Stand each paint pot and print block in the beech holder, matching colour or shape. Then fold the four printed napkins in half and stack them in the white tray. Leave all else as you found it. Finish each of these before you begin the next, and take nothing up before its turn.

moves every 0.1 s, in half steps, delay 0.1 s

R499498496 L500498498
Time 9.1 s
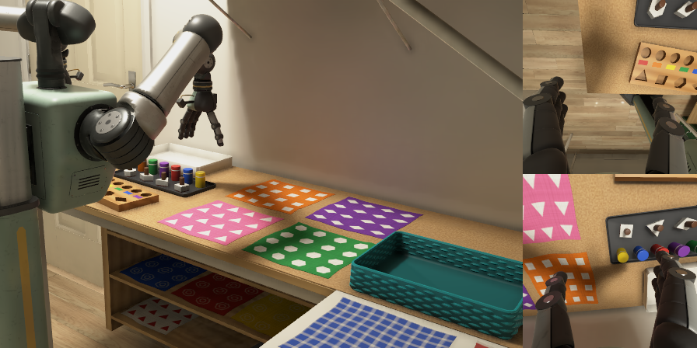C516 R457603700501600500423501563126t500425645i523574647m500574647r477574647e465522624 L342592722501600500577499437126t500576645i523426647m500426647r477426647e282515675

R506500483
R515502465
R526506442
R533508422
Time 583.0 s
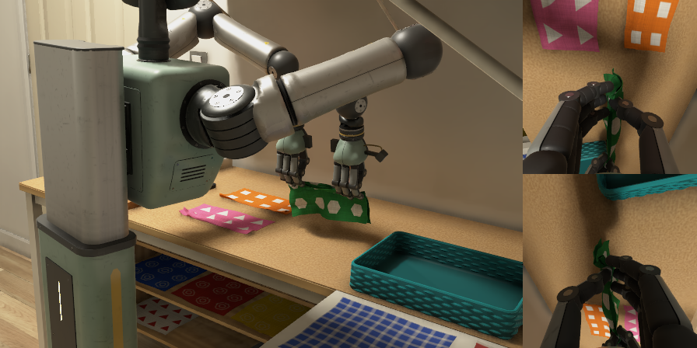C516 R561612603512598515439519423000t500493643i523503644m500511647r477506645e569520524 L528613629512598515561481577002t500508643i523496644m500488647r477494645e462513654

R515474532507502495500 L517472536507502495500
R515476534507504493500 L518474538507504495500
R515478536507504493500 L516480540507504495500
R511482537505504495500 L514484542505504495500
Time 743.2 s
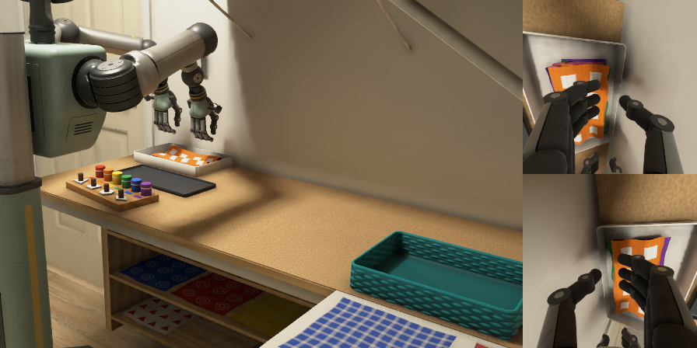C516 R456616773522592531446538425027t500477645i523522647m500522647r477522647e457529681 L419616800522593531554463575031t500525645i523476646m500476646r477476647e337531754

R489478449t500488500i500512500m500512500r500512500 L463476467t500512500i500488500m500489500r500489500e462482503
R492482447t500488500i500512500m500512500r500512500 L461478471t500512500i500488500m500489500r500489500
R496484446t500488500i500512500m500512500r500512500 L462482473t500513500i500488500m500488500r500488500
R500486445t500487500i500512500m500512500r500512500 L462484475500500500500t500513500i500488500m500488500r500488500
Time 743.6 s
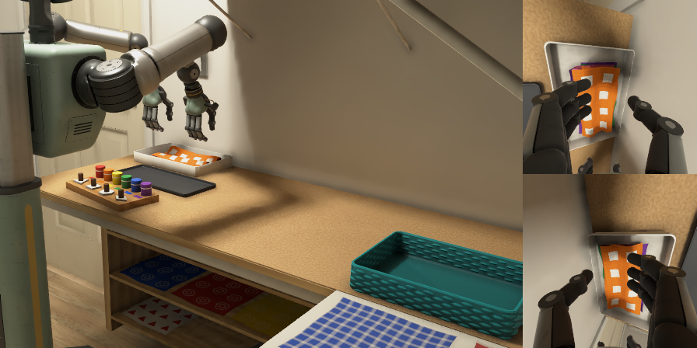C516 R454612761522592531446538425054t500464646i523536647m500536647r477536647e464523674 L411611794522593531554462575057t500538645i523462647m500463646r477463647e327526755

R504488443t500487500i500512500m500512500r500512500 L462486477t500513500i500488500m500488500r500488500
R508492442t500487500i500512500m500512500r500512500 L463488481t500513500i500489500m500488500r500488500
R510494444t500488500i500511500m500512500r500512500 L461490481t500513500i500489500m500488500r500488500
R510494444t500487499i500511499m500511499r500511499 L459492482t500512500i500489500m500488500r500489500
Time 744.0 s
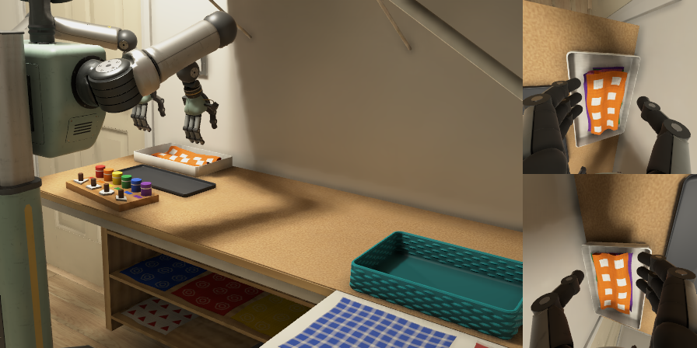C516 R455610749522592531446538425083t500449646i523550647m500550647r477550647e472520666 L403609789522593531554462575087t500553645i523448647m500448647r477448647e318524755

R508494444t500486499i500511499m500511499r500511499e523488464 L459492482t500512500i500488500m500489500r500489500
R508492444t500488500i500512500m500511500r500511500 L459492484t500512500i500488500m500489500r500489500
R508492444t500489500i500509501m500509501r500512500 L459492484t500510500i500489499m500491500r500489499
R510494444t500491500i500510500m500507501r500507501 L459492482t500511500i500491500m500491500r500491500
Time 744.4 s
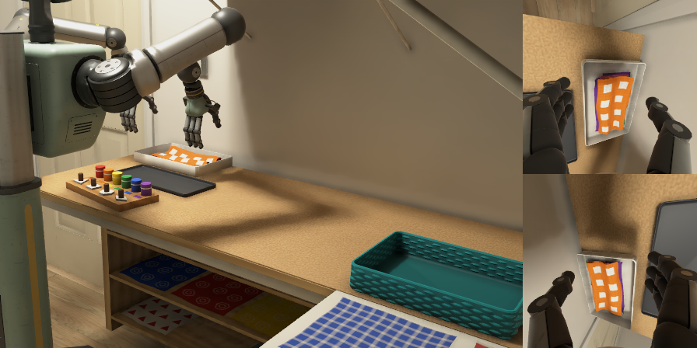C516 R457608737522592531446538425112t500435645i523565647m500564647r477565647e478518657 L394607786522593531554462576115t500567645i523433647m500434647r477434647e309523755

R510494444t500491499m500506500r500507500 L461490481m500494500r500494500
R508494444i500505500m500506500 L461490481
R508494444 L459492482
R510494444m500502500r500501500 L459492484
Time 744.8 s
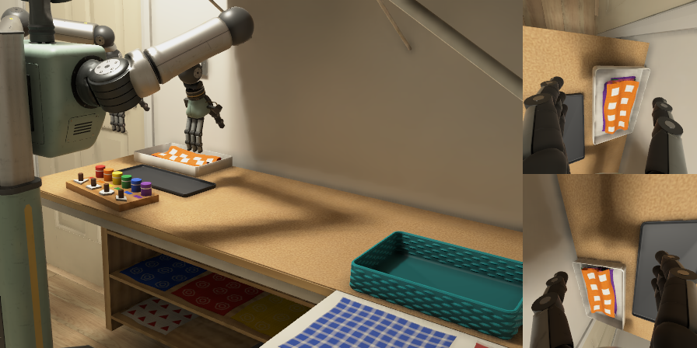C516 R459608725522592531446538425126t500425645i523573647m500573647r477573647e483517647 L385606782522593530554463576126t500576645i523426647m500426647r477426647e300523754

R510494444 L459490484
R508494444 L461492483e464496489
R508494446e514496456 L461492483
R509494448 L463492483
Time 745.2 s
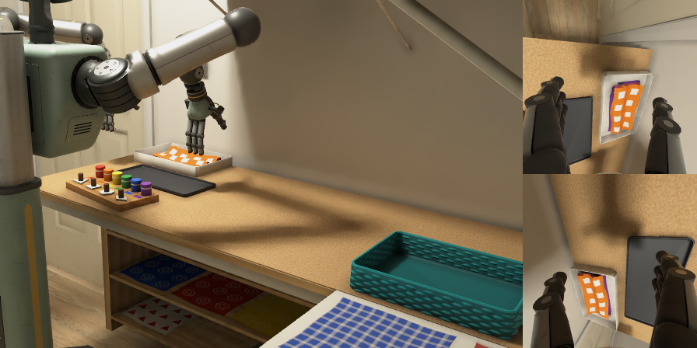C516 R462606713522592531446538425126t500424644i523574647m500574647r477574647e488517637 L377604779522593530554462576126t500576645i523426647m500426647r477426647e290523752

R508494454 L467492484
R505496465 L474494490
R503498477 L483496492
R500498488
